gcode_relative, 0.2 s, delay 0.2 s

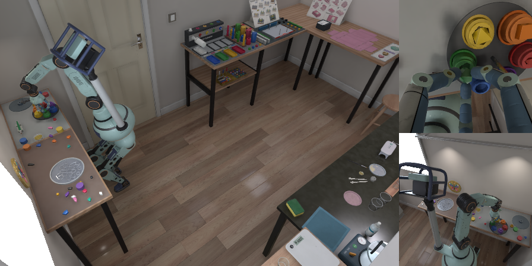R 293 -201 76, -7 -8 -99, -63 -77 11, 18, tips 0 -16 146, 16 9 147, -15 9 146. Base. Camera 294 1712 1411, -42 -56 -71, -80 59 1

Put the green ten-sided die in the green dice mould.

G91 G1 X-0.2 Y0.7 Z-5.3 A0.0 B0.0 C-1.0 S3.8
